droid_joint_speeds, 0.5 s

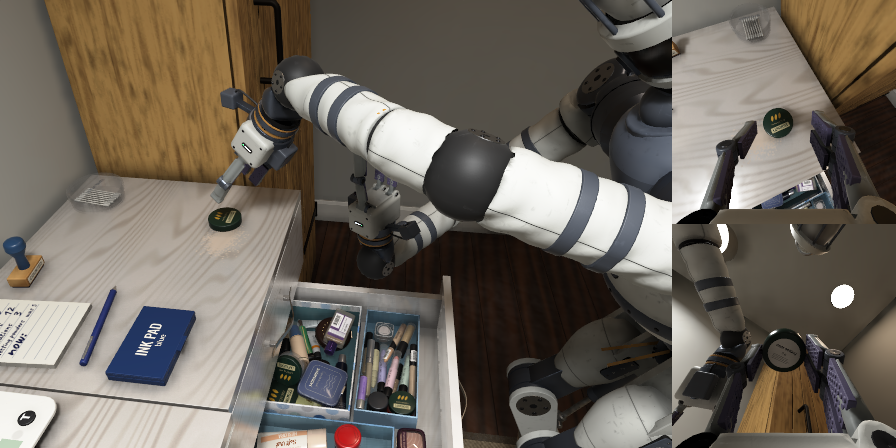R joints 61 15 120 73 40 -93 -82, 436 -79 429, 6 3 100, -56 -82 6, 54. L joints 131 -2 76 47 96 59 28, 652 -49 370, 52 -23 -83, -40 -92 0, 68. Torso joints 357. Camera 409 630 812, 9 -80 -60, -99 -12 1

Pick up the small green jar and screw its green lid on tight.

[-0.13, -0.08, 0.24, 0.00, -0.20, 0.10, -1.28, 0.65, -0.15, -0.08, -0.01, -0.22, -0.01, -0.08, -0.14, 0.43, 0.000]
